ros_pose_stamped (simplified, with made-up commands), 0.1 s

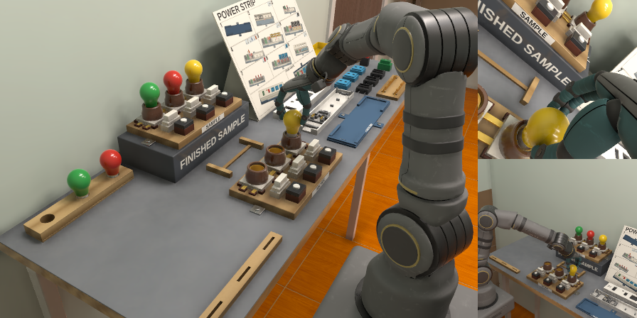R 401 -273 102, 0 1 -100, 99 -17 0, 37, tips 11 13 104, 20 62 105, 6 63 105. Base. Camera 26 560 578, 44 -71 -54, -85 -53 0
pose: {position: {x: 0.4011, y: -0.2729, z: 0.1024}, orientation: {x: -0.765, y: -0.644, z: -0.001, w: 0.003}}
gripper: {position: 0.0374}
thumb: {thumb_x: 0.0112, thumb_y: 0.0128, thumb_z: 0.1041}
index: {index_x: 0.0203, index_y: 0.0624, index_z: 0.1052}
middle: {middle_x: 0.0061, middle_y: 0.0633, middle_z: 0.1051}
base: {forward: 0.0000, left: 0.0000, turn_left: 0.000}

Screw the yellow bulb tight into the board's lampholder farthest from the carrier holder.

pose: {position: {x: 0.3999, y: -0.2732, z: 0.1004}, orientation: {x: -0.870, y: -0.493, z: -0.002, w: 0.002}}
gripper: {position: 0.0224}
thumb: {thumb_x: 0.0143, thumb_y: 0.0307, thumb_z: 0.1011}
index: {index_x: 0.0190, index_y: 0.0536, index_z: 0.1036}
middle: {middle_x: 0.0054, middle_y: 0.0539, middle_z: 0.1024}
base: {forward: 0.0000, left: 0.0001, turn_left: 0.000}
